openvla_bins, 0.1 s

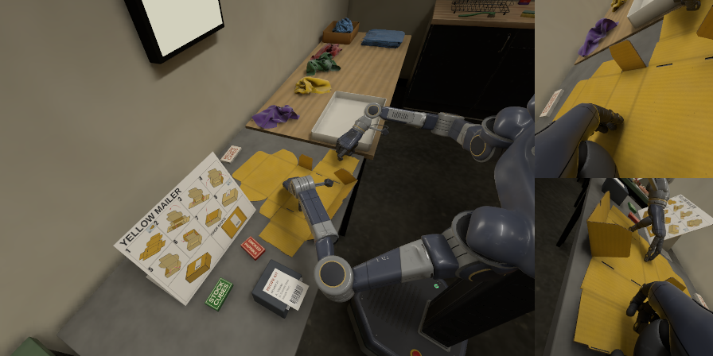R 360 -91 1164, -7 70 71, -78 40 -47, 29, tips 16 15 109, 17 74 108, 6 43 74, -10 40 66, -21 39 60. L 125 79 1042, 6 66 75, 17 74 -66, 96, tips 12 14 121, 21 -106 124, 3 -104 125, -13 -107 122, -28 -104 102. Base. Camera 834, -8 -68 -72

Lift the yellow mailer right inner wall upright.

123 123 114 128 128 128 58 128 129 128 128 128 128 128 128 128 128 128 128 128 128 128 128 128 128 128 128 128 238 129 128 128 128 128 128 128 127 128 128 128 128 128 128 128 128 128 128
